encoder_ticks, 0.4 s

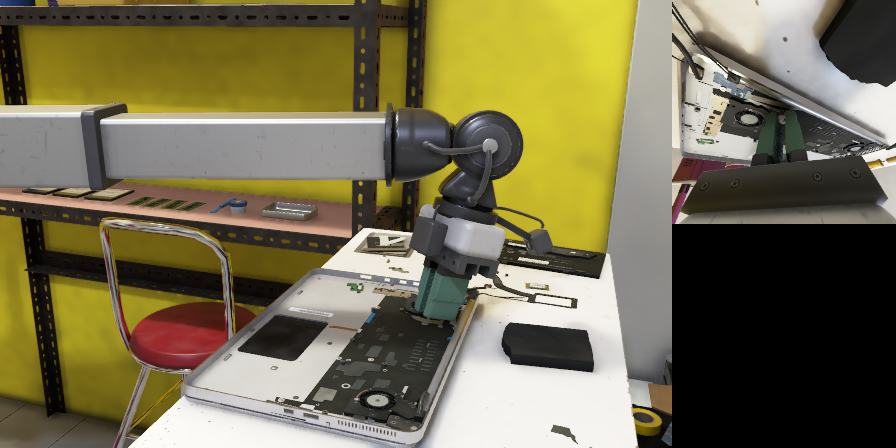R joints -64 91 265 290 -8 -105 -32, 428 934 29, 2 -27 -96, 100 7 0, 8. Camera 1028 590 324, -90 33 -28, 35 94 1
1323,3089,265,290,1955,856,1687,8

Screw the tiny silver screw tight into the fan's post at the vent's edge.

1326,3089,266,292,1976,846,1754,5
